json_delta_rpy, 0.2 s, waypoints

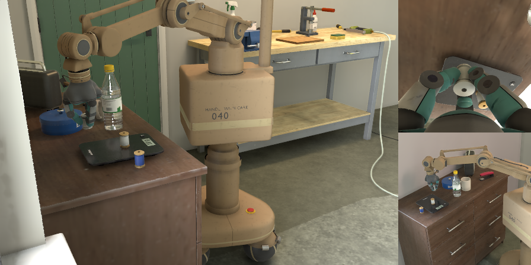R 559 -554 94, -7 4 -100, -11 99 5, 13, tips 0 -17 119, 14 8 122, -14 8 122. Camera 1806 -433 501, -92 16 -35, 18 98 -1

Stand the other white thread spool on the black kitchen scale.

{"arm": {"position": {"x": 62.3, "y": 41.3, "z": -9.9}, "rotation": {"roll": -1.3, "pitch": -2.8, "yaw": 0.0}, "grip": 0.00, "thumb": {"thumb_x": 0.0, "thumb_y": 4.4, "thumb_z": -2.5}, "index": {"index_x": -6.9, "index_y": -4.4, "index_z": -4.1}, "middle": {"middle_x": 6.6, "middle_y": -4.2, "middle_z": -4.7}}}
